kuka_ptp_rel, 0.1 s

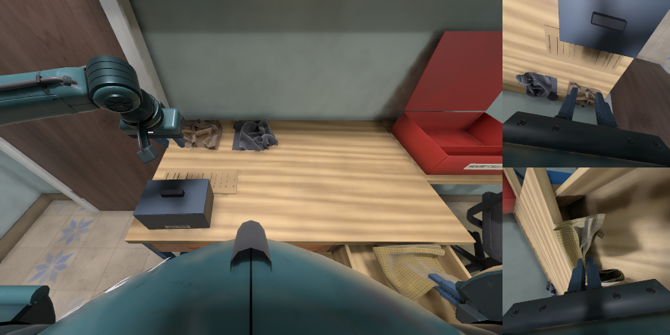R joints 33 112 -119 127 100 41 -116, 182 -447 792, 73 1 -68, -68 2 -73, 5. L joints 101 55 -97 123 73 -80 70, 464 204 988, 43 1 -90, -1 100 0, 32. Torso joints 371. Base. Head 0 49. Camera 107 0 1296, 66 0 -75, 0 -100 0

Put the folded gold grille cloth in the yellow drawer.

R: PTP_REL {A1 -1.36, A2 1.59, A3 1.63, A4 1.25, A5 2.58, A6 -3.42, A7 -1.92}
R: GRIP(7.2)
